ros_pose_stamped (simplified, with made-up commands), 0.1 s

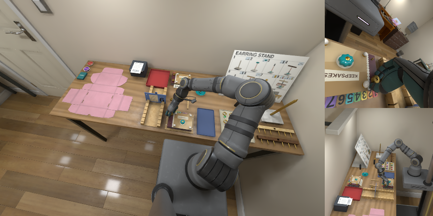R 359 168 41, 0 0 -100, -77 64 0, 22, tips 13 22 105, 18 57 105, 3 57 105. Base. Head 9 60. Camera 6 170 708, 50 8 -86, 16 -99 0
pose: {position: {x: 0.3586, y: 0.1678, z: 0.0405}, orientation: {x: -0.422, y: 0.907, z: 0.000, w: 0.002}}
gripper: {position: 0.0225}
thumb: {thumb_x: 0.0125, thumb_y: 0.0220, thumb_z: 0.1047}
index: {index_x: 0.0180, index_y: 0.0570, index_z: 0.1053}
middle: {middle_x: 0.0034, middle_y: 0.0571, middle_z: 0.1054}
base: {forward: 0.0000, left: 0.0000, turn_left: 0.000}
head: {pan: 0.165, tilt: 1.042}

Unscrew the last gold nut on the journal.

pose: {position: {x: 0.3586, y: 0.1682, z: 0.0411}, orientation: {x: -0.423, y: 0.906, z: 0.000, w: 0.002}}
gripper: {position: 0.0138}
thumb: {thumb_x: 0.0126, thumb_y: 0.0270, thumb_z: 0.1047}
index: {index_x: 0.0180, index_y: 0.0520, index_z: 0.1053}
middle: {middle_x: 0.0034, middle_y: 0.0521, middle_z: 0.1054}
base: {forward: 0.0000, left: 0.0001, turn_left: 0.000}
